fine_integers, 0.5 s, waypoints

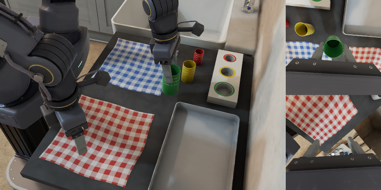R 363 -290 144, 0 0 -100, 77 -64 -1, 81. L 517 16 115, 20 1 -98, 1 -100 -1, 50. Base. Camera 630 -592 676, -21 65 -73, 95 31 0
36315,-28981,14351,-28437,-13238,37,8106,51684,1601,11460,-31205,-87,-3085,5000,0,0,0

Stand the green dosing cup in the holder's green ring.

36328,-28980,14344,-28432,-13237,38,8106,63949,6751,12202,-31272,-97,-3099,4543,2,-14,-4
